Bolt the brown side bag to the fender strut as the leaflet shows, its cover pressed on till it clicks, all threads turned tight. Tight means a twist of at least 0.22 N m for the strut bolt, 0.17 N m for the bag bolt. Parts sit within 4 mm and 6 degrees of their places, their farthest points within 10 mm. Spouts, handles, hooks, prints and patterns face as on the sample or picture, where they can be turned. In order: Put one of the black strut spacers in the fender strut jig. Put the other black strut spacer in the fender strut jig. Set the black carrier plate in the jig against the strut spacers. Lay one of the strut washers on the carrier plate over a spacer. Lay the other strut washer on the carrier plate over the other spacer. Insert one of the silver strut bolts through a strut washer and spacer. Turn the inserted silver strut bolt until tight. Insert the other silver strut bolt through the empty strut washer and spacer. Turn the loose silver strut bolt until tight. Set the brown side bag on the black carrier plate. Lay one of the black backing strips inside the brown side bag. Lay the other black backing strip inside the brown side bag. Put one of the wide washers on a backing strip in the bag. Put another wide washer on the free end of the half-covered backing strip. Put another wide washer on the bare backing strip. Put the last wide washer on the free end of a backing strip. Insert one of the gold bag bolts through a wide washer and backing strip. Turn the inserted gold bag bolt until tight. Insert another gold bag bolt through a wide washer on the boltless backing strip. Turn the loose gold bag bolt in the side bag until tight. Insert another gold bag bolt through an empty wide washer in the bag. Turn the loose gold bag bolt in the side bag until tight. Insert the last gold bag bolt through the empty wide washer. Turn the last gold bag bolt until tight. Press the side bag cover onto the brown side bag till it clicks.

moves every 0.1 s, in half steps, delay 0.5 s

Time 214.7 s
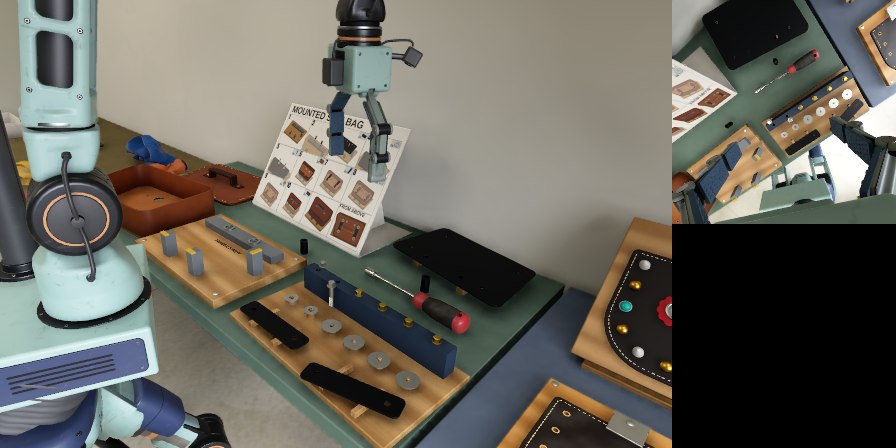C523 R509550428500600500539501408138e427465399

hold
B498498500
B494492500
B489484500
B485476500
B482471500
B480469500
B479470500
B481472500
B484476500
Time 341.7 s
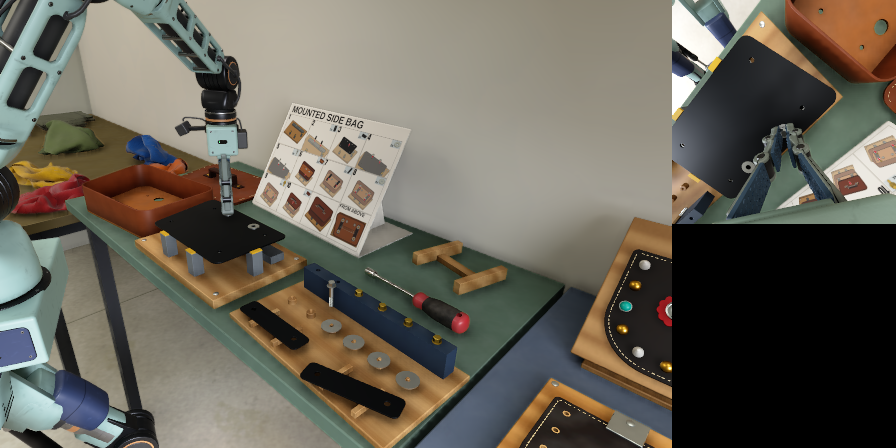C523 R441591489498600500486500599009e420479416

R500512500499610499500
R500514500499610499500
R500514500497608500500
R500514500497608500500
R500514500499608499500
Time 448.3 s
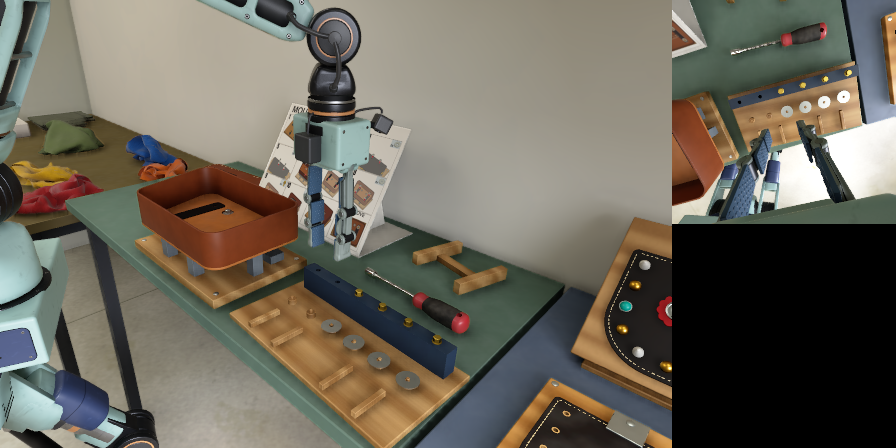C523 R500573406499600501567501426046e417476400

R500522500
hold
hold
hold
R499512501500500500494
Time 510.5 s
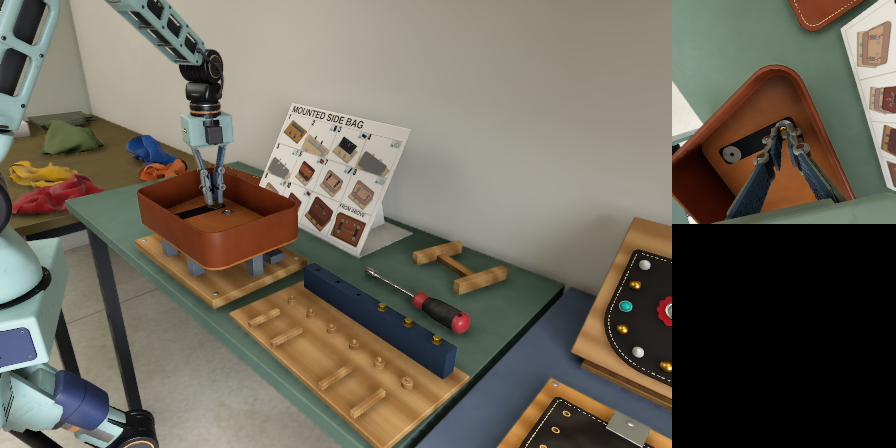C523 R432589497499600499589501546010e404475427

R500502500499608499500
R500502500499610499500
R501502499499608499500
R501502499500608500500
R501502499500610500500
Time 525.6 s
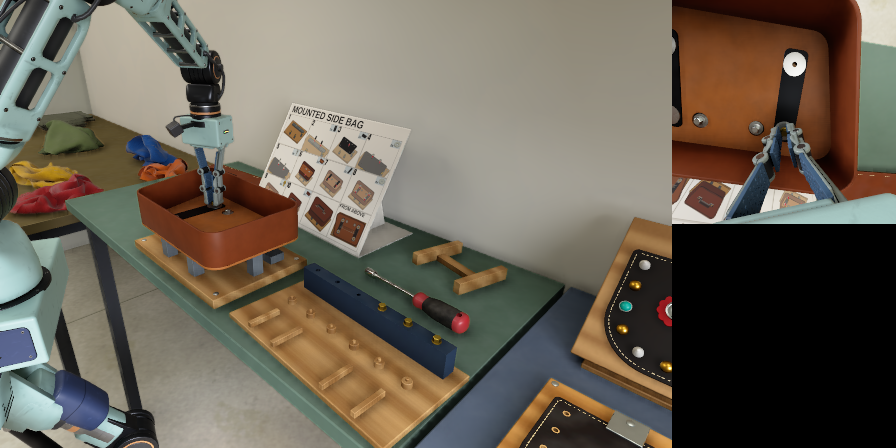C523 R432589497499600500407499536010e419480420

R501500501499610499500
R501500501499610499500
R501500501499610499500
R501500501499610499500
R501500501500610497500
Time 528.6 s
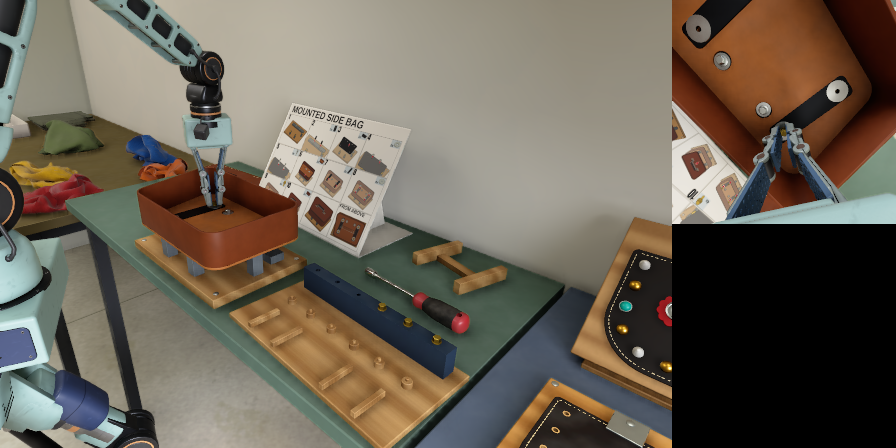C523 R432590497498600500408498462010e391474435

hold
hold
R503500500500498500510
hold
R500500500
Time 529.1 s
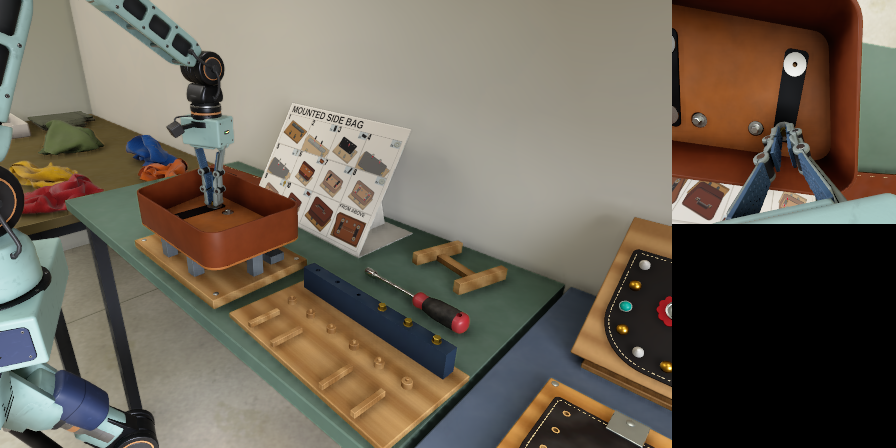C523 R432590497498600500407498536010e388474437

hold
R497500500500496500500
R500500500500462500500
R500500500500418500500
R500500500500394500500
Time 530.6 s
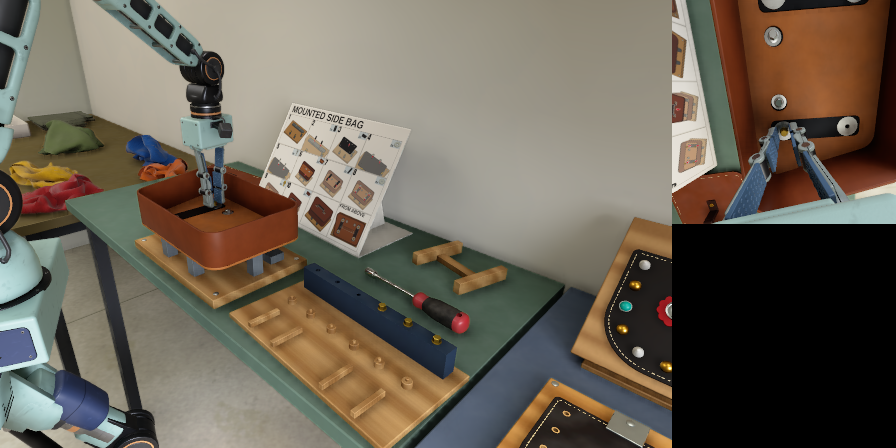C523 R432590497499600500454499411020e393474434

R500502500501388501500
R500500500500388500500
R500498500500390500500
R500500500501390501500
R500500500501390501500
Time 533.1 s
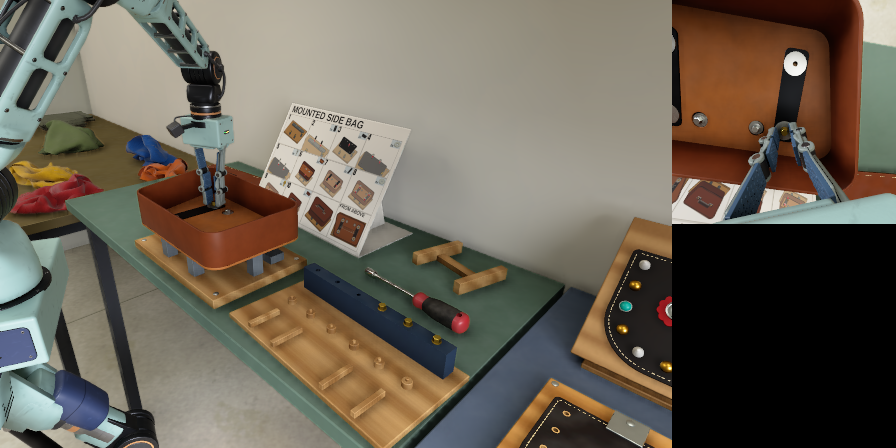C523 R432590497499600500406499535020e420480420

hold
hold
R500500500500502500500
R500500500500536500500
R500500500500582500500
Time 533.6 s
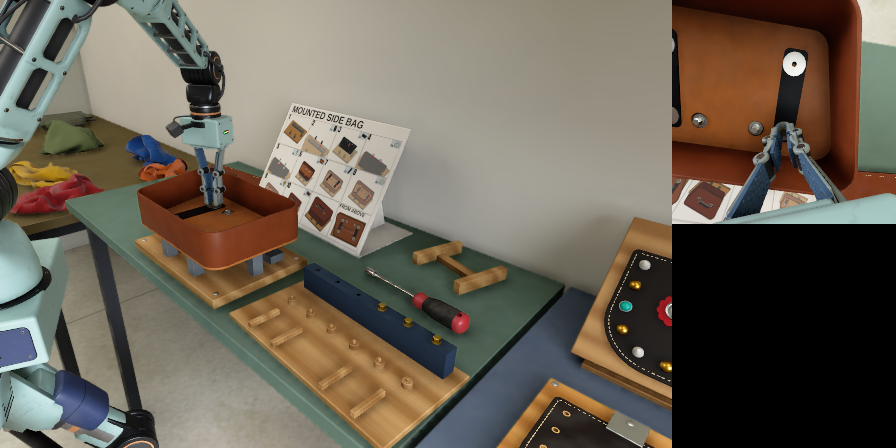C523 R432590497499600499407499536010e420480420

R500500500500606500500
R500500500499610499500
R500500500499610499500
R500500500499610499500
R500500500499610499500
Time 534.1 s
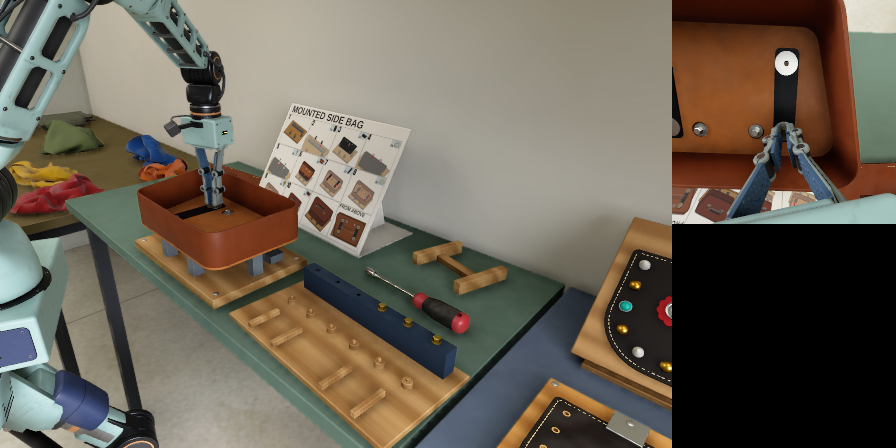C523 R432590497499600500411499546009e419479420

R500500500499612499500
R500500500499610499500
R500500500499612499500
R501500501499612499500
R501500501499610499500
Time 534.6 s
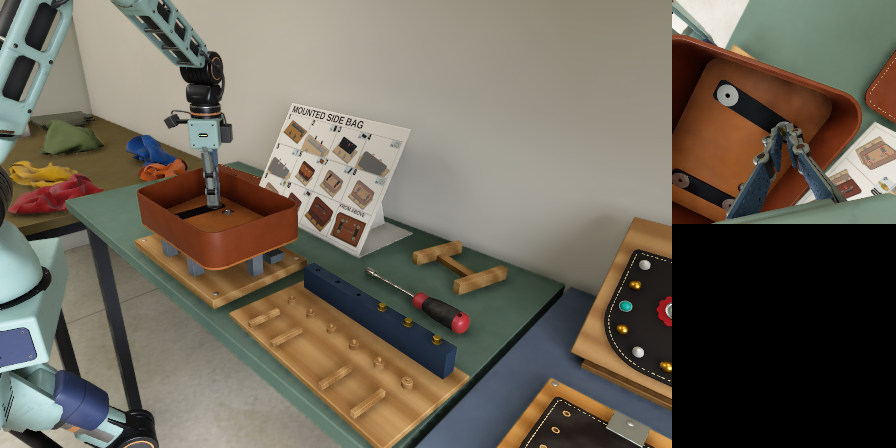C523 R432590497499600500504500600009e411476424

R500500500499610499500
R500500500499610499500
R500500500499610499500
R500500500499610499500
R500500500499612499500
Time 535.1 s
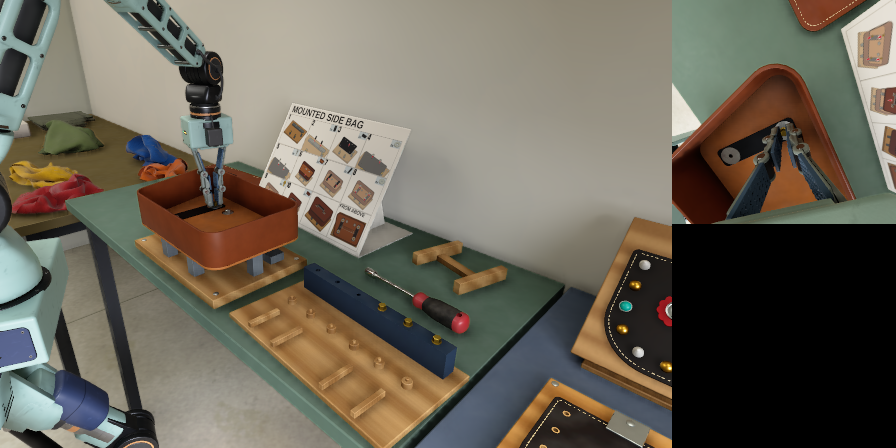C523 R432590497499600500588501547009e405475427

R500500500499610499500
R500500500500610497500
R501500499500612497500
R501500499499610499500
R501500499499608499500
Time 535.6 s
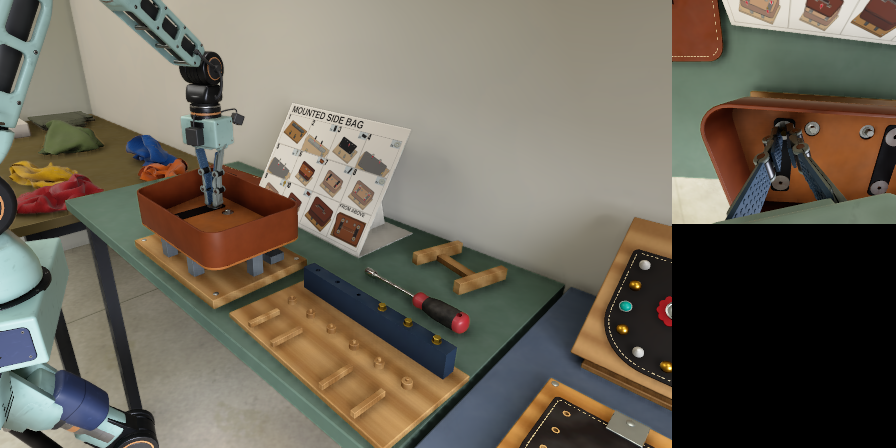C523 R432590497499600499590501456009e400474430

R500500500499612499500
R500500500499612499500
R500500500500610497500
R501500499500610497500
R501500499499612499500
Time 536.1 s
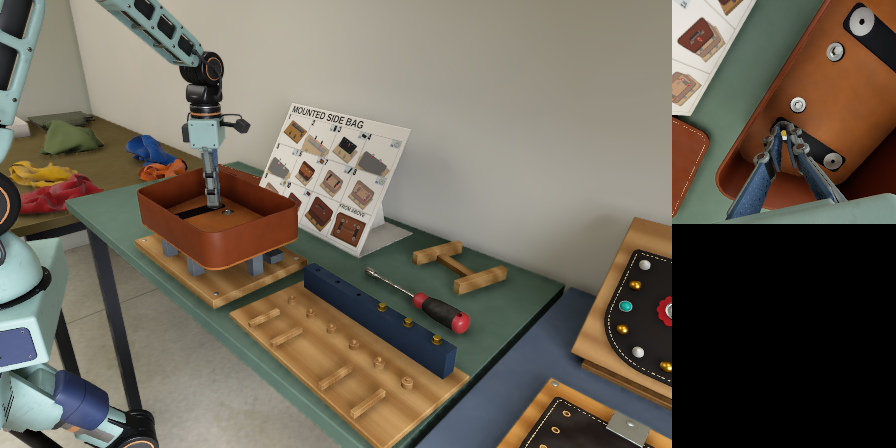C523 R432590497499600499508499400009e396474433

R501500499500612500500
R501500499499612499500
R500500500499608499500
R500500500499574499500
R501500499499530499500
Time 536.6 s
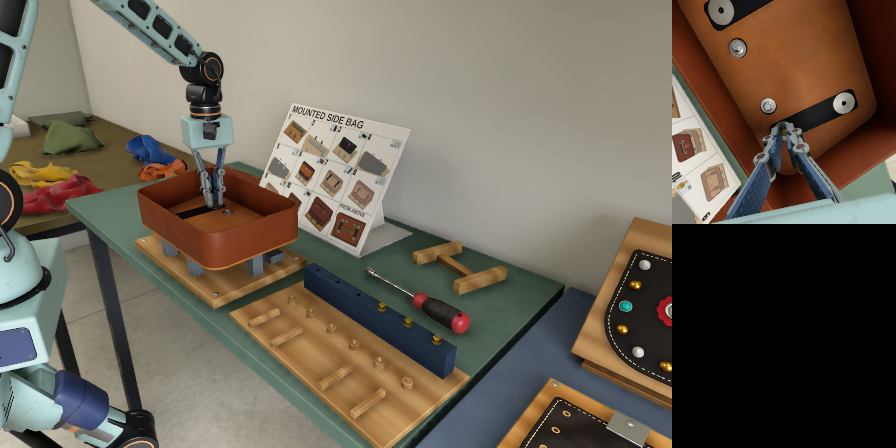C523 R432590497499600499418499443009e391474435

hold
hold
R501500499500498500510
hold
hold
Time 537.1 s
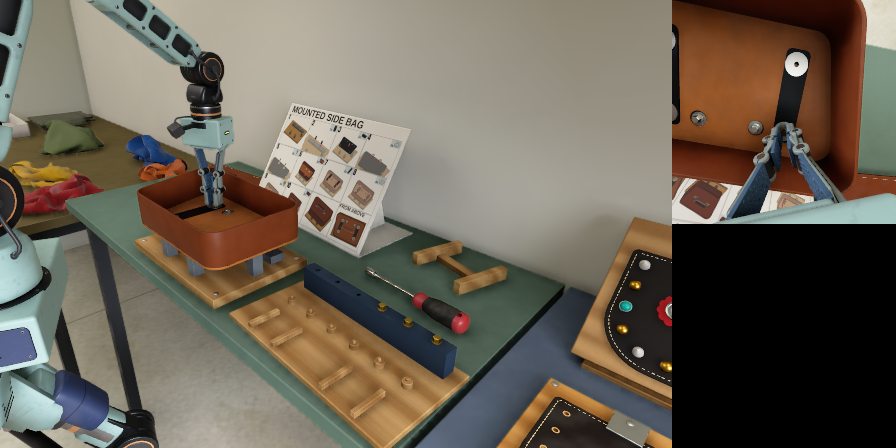C523 R432590497498600500406499535009e388474437

R499500501
R499500501500498500500
R500500500500462500500
R500500500500418500500
R500500500501396501500
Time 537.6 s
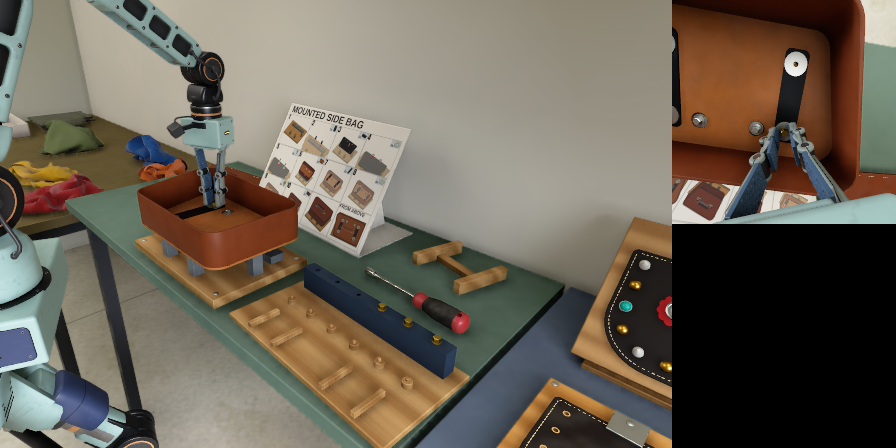C523 R432590497498600499406499535020e388474437

R500500500501388501500
R500500500501390501500
R499500501501390501500
R501500501501390501500
R500500500501390501500
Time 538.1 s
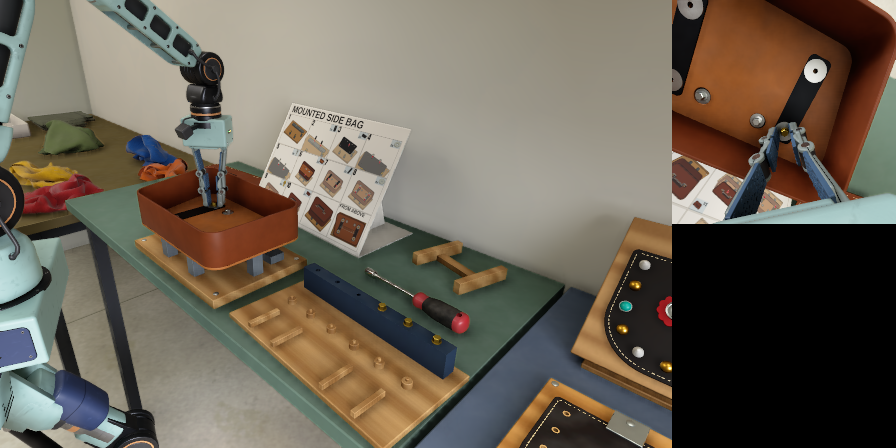C523 R432590497499600499400499496020e389474437

R500500500501390501500
R500500500501388501500
R500500500501390501500
R500500500501390501500
R500500500501388501500
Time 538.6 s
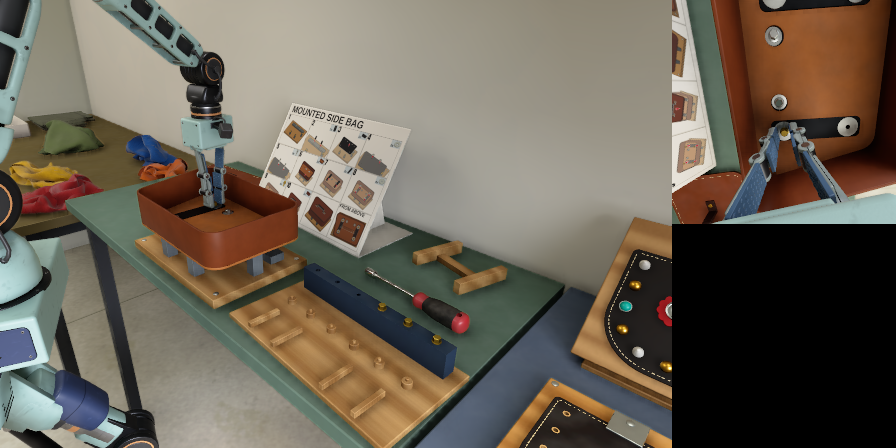C523 R432590497499600500454499411020e393474434

R500500500500390500500
R500500500500392500500
R500500500501390501500
R500500500501388501500
R500500500501388501500
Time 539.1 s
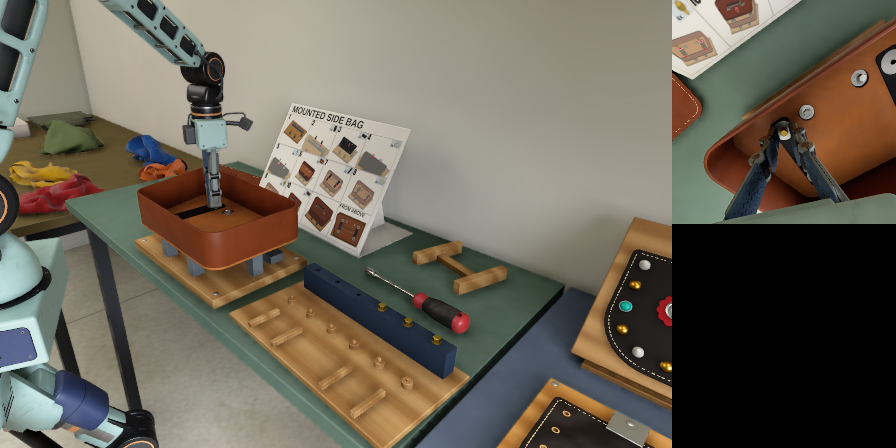C523 R432590497498600500554501416020e398474431

R500500500501390501500
R500500500500390500500
R500500500500390500500
R500500500501390501500
R500500500501390501500
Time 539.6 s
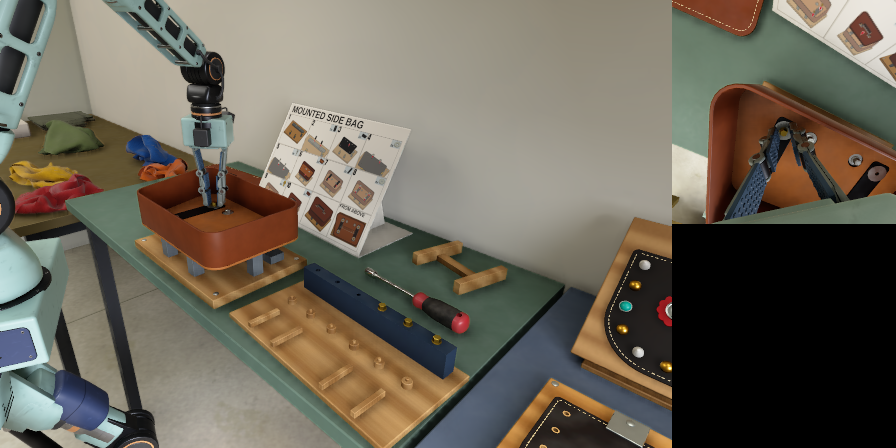C523 R432590497498600499600502504020e402474429

R500500500501390501500
R500500500501388501500
R500500500501390501500
R499502499500390500500
R500502500500390500500
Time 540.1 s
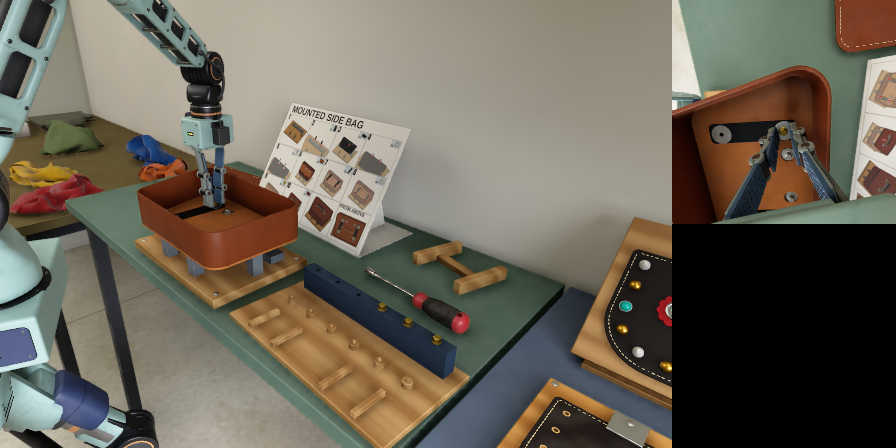C523 R432590497499600499547501588020e407475426

R500500500501390501500
R500500500501392501500
R500500500501428501500
R500500500501472501500
R500500500500494500500
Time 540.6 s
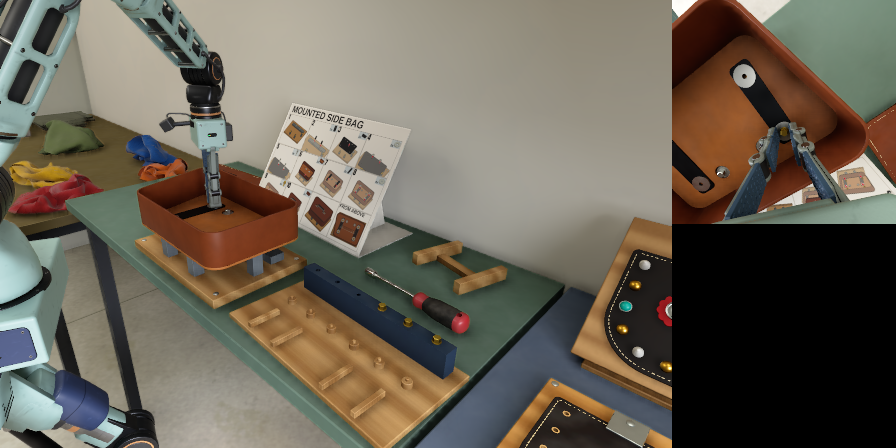C523 R432590497499600499447500585020e414477423

hold
R500500500500502500480
R500500500
R500500500500500500500
hold
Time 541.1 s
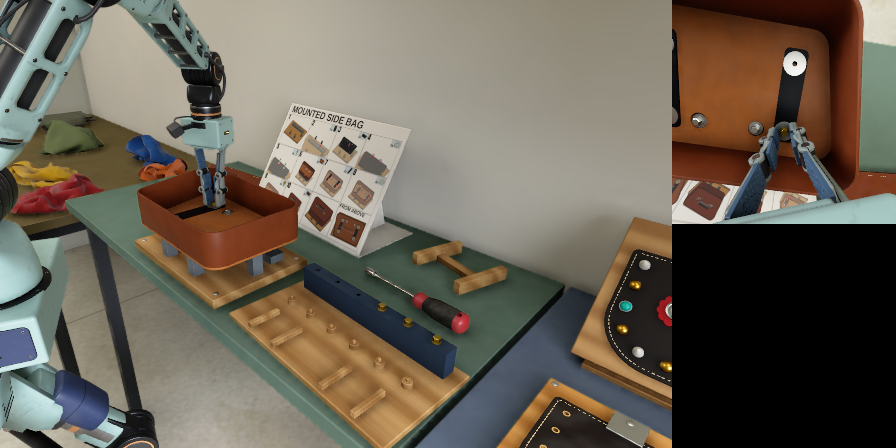C523 R432590497499600500407499536020e420480420

hold
hold
R500500500500504500500
R500500500500538500500
R500500500500582500500
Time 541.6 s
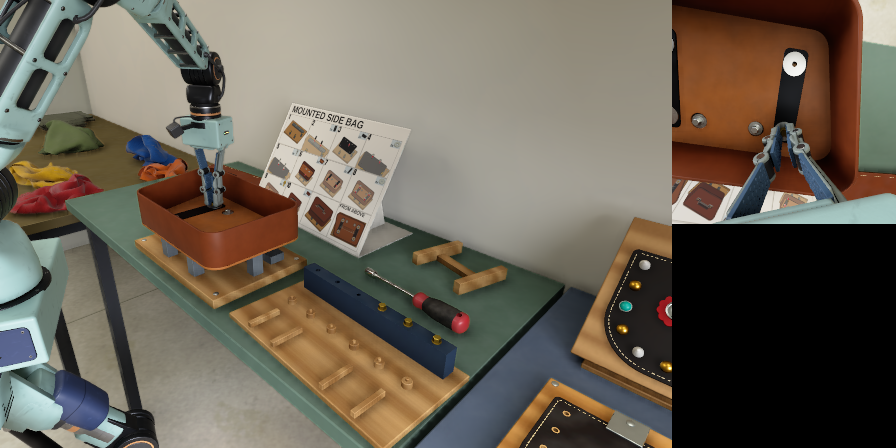C523 R432590497499600499407499536010e420480420

R500500500499604499500
R501500501499610499500
R501500501499610499500
R501500501499612499500
R501500501499610499500
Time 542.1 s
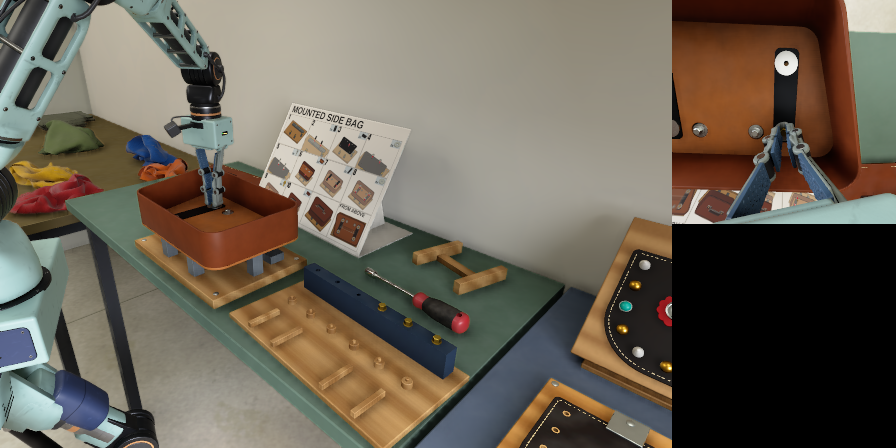C523 R432590497499600500416499554009e419480420

R501500501499612499500
R501500501499610499500
R500500500499612499500
R500500500499612499500
R500500500499610499500
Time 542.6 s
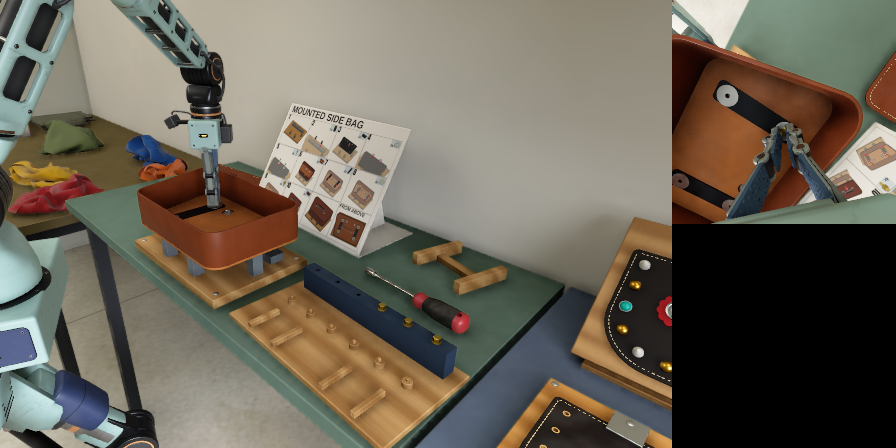C523 R432590497498600500493500600009e411476424

R500500500499608499500
R500500500499608499500
R500500500500588500500
R500500500500496500500
hold
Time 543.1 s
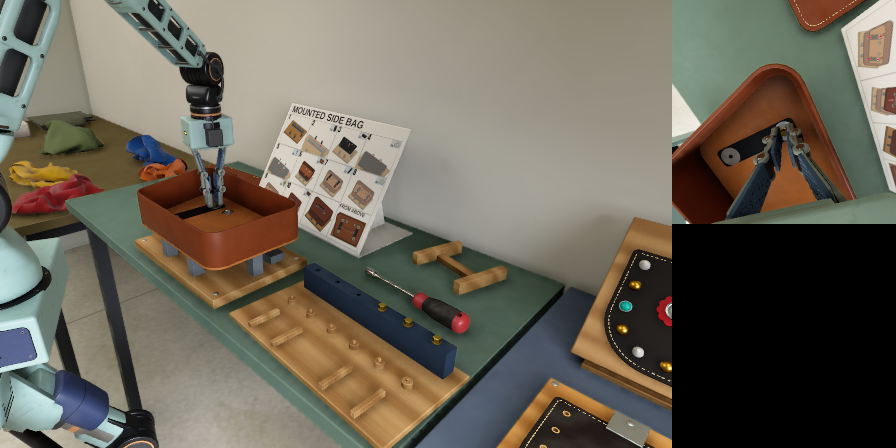C523 R432590497499600500583501555009e405475427

hold
hold
hold
R500500500500500500510
hold
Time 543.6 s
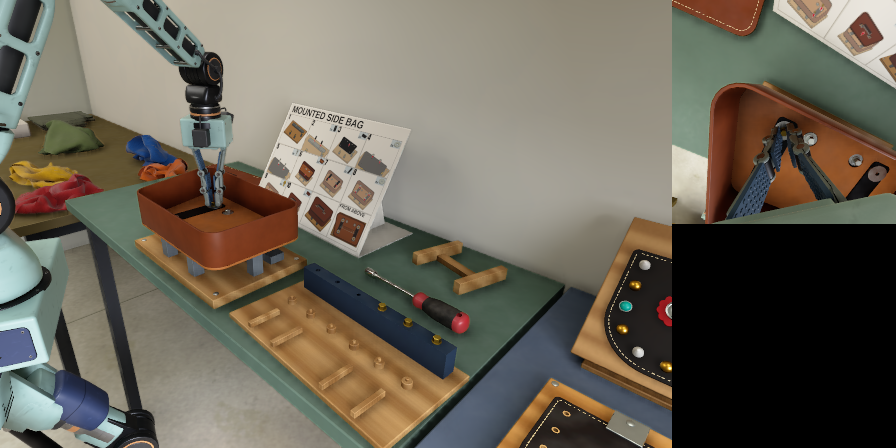C523 R432590497499600500600501499010e402474429

hold
hold
hold
hold
R500480500
R500458500500502500500
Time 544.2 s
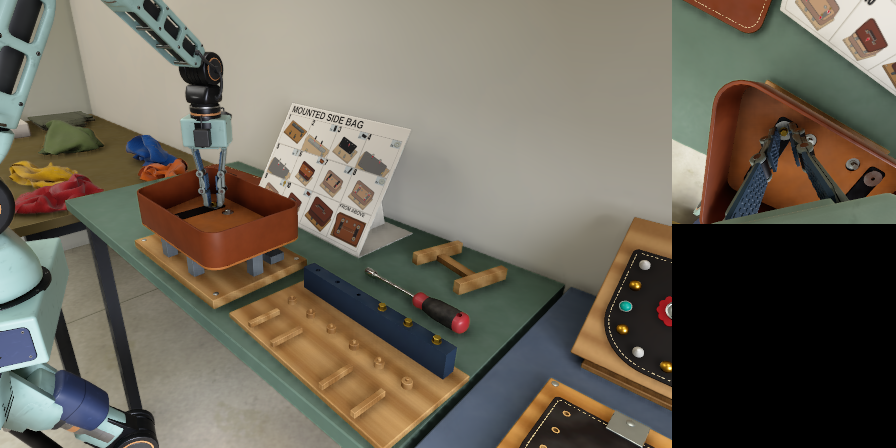C523 R432590497499600500600501500017e402474429

R504434496500508500500
R513424487500512500500
R527432473500514500500
R541448459500514500500
R557472441500514500500
R569488430500516500500
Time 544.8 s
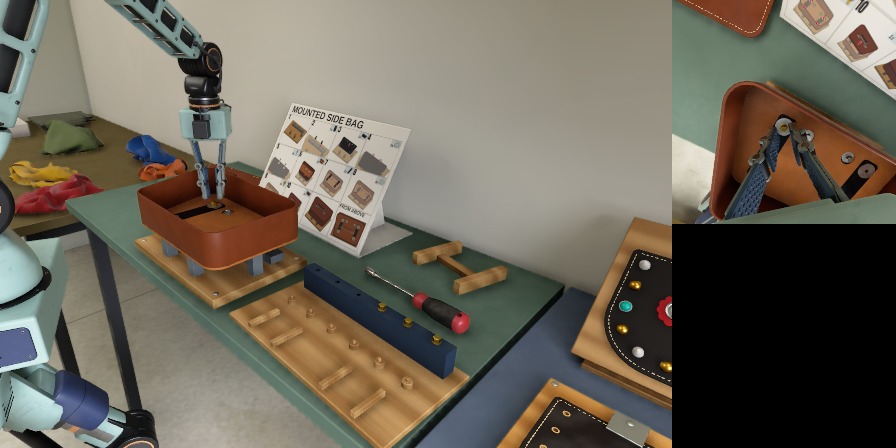C523 R432584497499600500600501499020e400473427

R573496426500516500500
R576500423499516501500
R574500424500516500500
R573500426499516499500
R573500423499518499500
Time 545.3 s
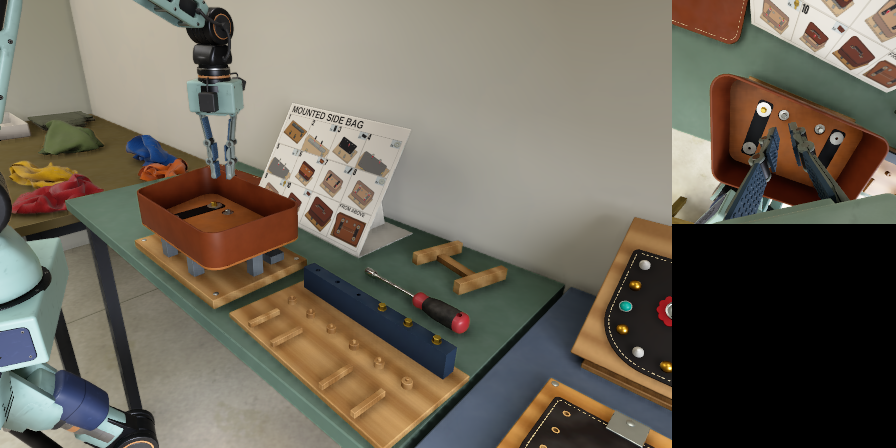C523 R442570486499600501599501486020e396469419

R576502423499518499500
R576500423499516499500
R573500423499516499500
R574500421500516500500
R576500423500516500500
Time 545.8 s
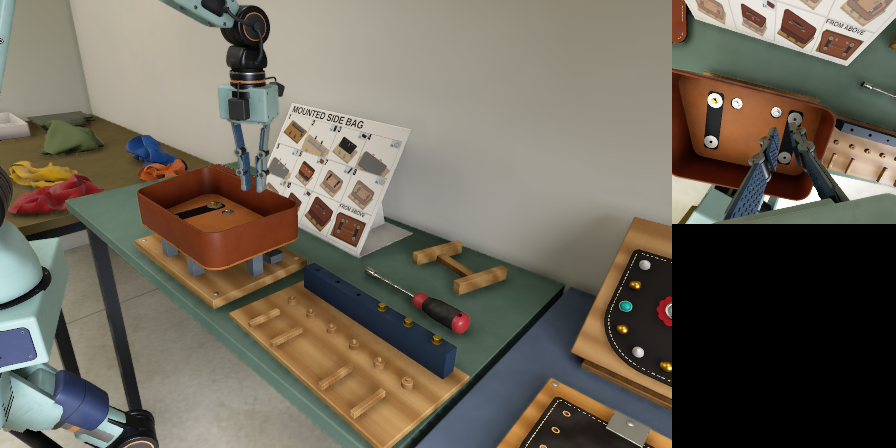C523 R463569465499600501596501471020e399469414

R574500424499518499500
R573500426499518499500
R574500424500516497500
R573502423500516497500
R573500423499516499500
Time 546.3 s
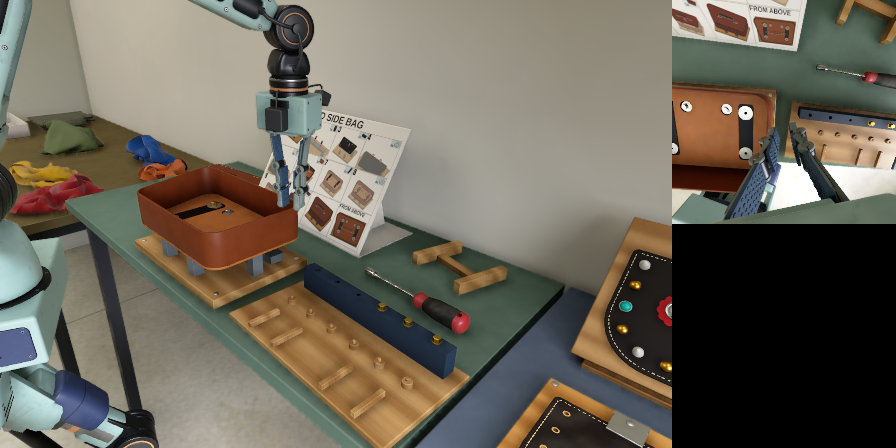C523 R481570446499600501590501457020e407471410

R573502426500516500500
R571510427501516499500
R564520434500516497500
R548536451499514499500
R529552470499512499500
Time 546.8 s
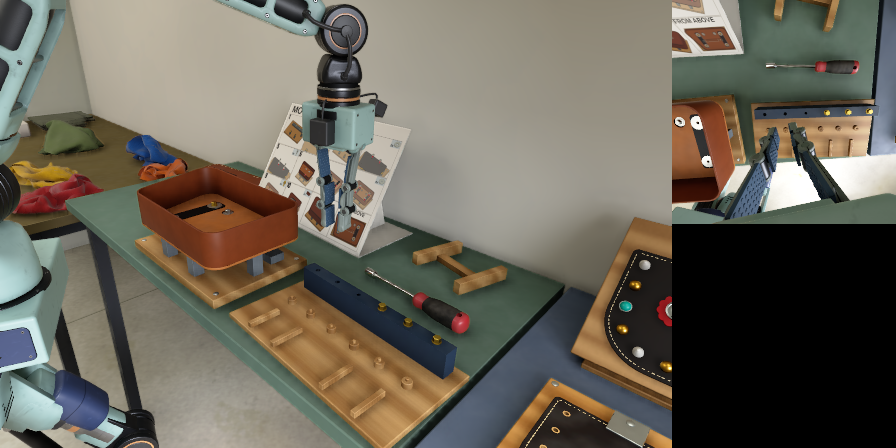C523 R504570423500600501581501442020e419477407

R513568487499512499500
R503576497500512497500
R500568500
R500546500
R500522500
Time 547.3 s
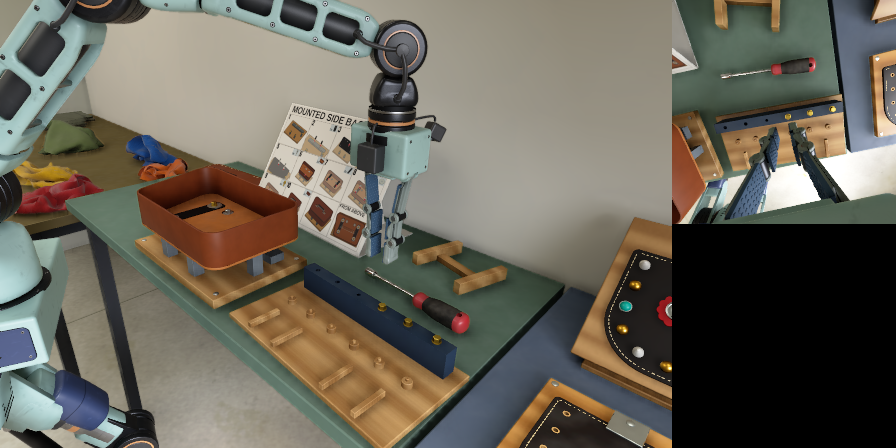C523 R520576407499600502572501431020e434487402

hold
R500500500500502500500
hold
R500500500500500500500
R500500500
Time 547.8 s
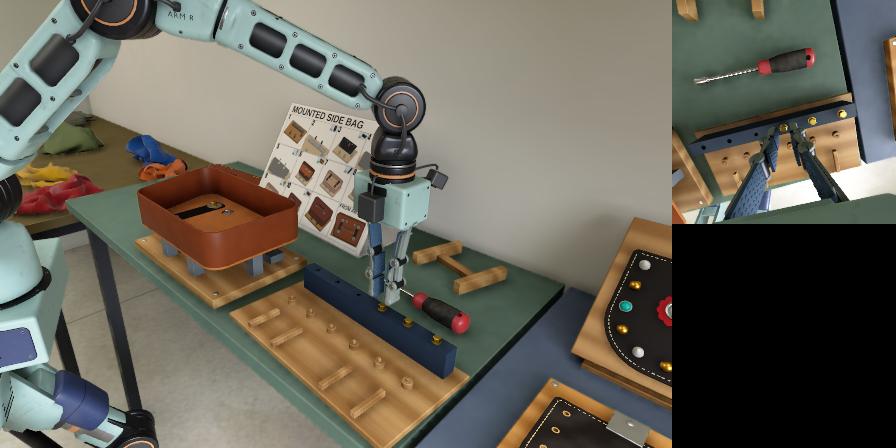C523 R521592405500600501568501426020e438492402

R500508500
R500518500499502501500
R499520501
R499514501
R499506499
hold
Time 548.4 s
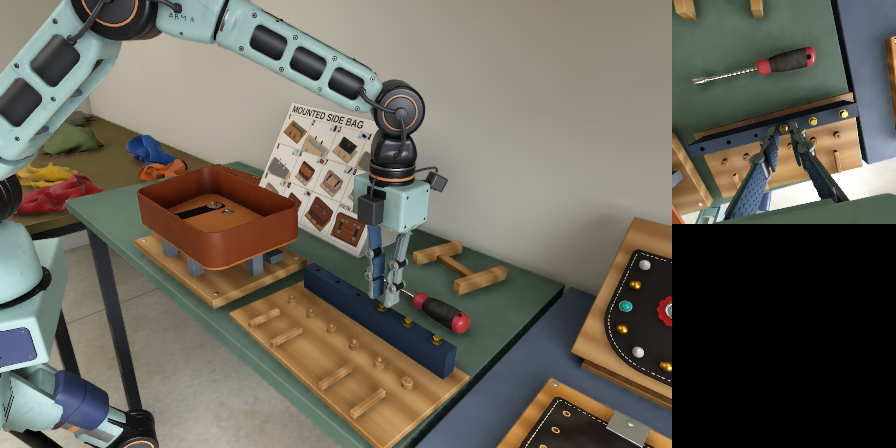C523 R521592406501600501567501426020e438492402

hold
hold
R500500500500500500480
hold
hold
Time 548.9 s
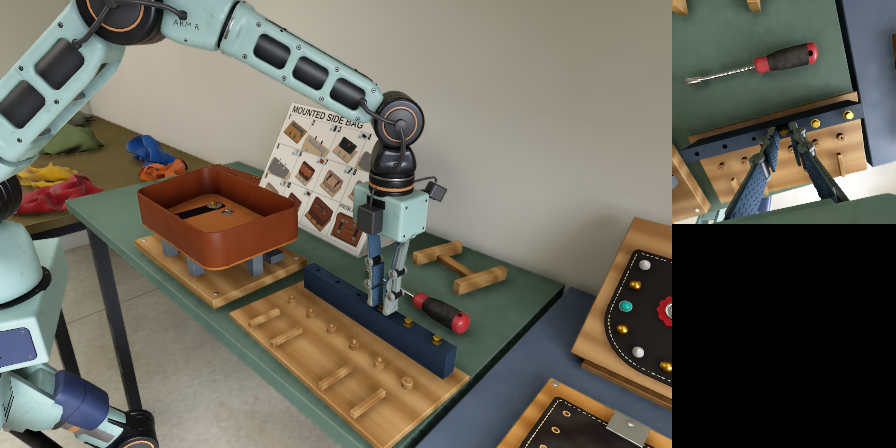C523 R521596405500600501567501425020e440493403

hold
hold
hold
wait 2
R500480500
R500458500
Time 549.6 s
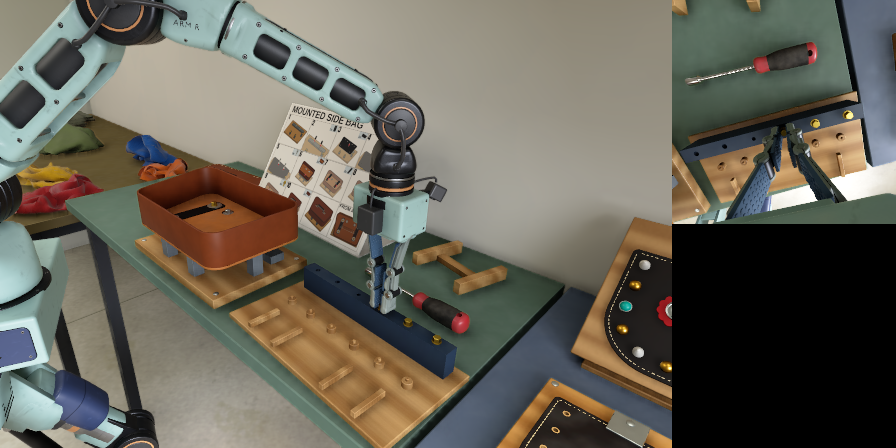C523 R521596405500600501567501425010e440493403

R500440500500490500500
R500432500500478500500
R499426501500470500500
R494422503500464500500
R483426509500462503500
R469434517500462503500
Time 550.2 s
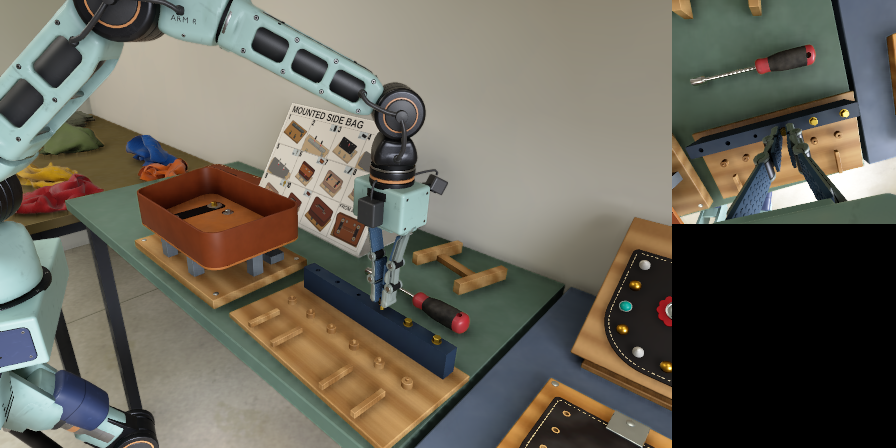C523 R521592405500600501567501425009e438492403

R454452525500462500500
R440468530500462500500
R433484538499462501500
R433496537500464503500
R431500536500462503500
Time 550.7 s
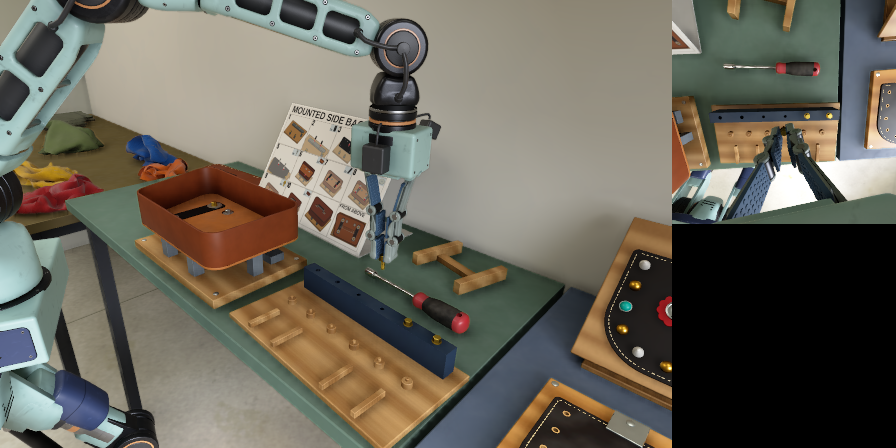C523 R519572406500600501585501447009e433487401

R431500536501462501500
R430500538501464501500
R431500539500462503500
R431498536499462501500
R431500536500462500500
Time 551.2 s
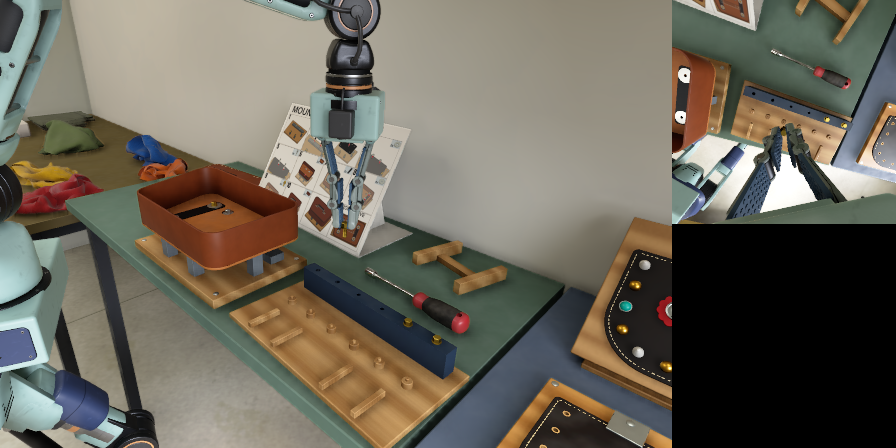C523 R504564415500600500598500480009e419476402

R431500536501464501500
R433500538500464503500
R431500536500462503500
R431500536499462501500
R431500536500464500500
